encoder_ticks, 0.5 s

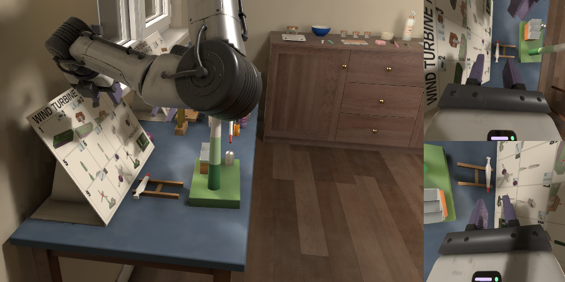R joints -3 29 -73 114 -2 -46 149, 161 20 180, 25 59 -76, 88 18 43, 32. L joints -21 36 -11 129 65 -80 114, 240 192 293, -6 -64 -77, -100 9 0, 38. Torso joints 733. Base. Camera -99 995 581, 11 -90 -43, -99 -13 3
2013,2384,1214,3350,2022,1529,3746,32,1808,2459,1924,3516,2786,1134,3340,38,733,0,0,2048

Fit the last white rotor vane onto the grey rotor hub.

2074,2182,1248,3080,2267,1555,3733,32,1809,2458,1924,3514,2786,1134,3339,38,734,0,0,2048
